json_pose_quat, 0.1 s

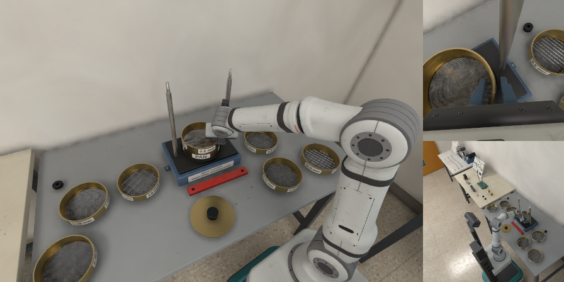R 574 45 887, 48 -29 -83, -54 -84 -2, 27. Base. Camera 68 422 1489, 59 -40 -70, -53 -85 3
{"arm": {"position": [0.574, 0.045, 0.887], "rotation": [0.073, 0.918, -0.269, 0.281], "gripper": 0.027}, "base": [0.000, 0.000, 0.000]}

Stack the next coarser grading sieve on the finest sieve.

{"arm": {"position": [0.574, 0.045, 0.888], "gripper": 0.030}}
